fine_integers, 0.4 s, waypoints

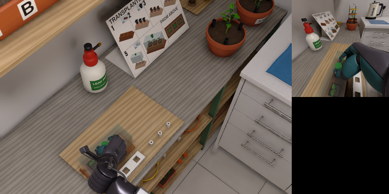R 794 -142 162, 63 -13 -77, -20 -98 0, 18, tips 15 21 121, 15 73 123, 6 36 86, -8 31 78, -18 32 70. Base. Camera 392 208 1240, 30 -46 -84, -83 -55 0
79431,-14191,16224,28770,-2940,10436,1825,1531,2138,12148,1486,7310,12257,628,3616,8648,-847,3120,7818,-1838,3230,7026,0,0,0

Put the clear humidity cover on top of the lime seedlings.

75879,-13703,21675,28766,-2951,10446,1780,1516,2151,12148,1468,7286,12255,644,3607,8618,-849,3106,7738,-1791,3193,6999,-9,22,-2
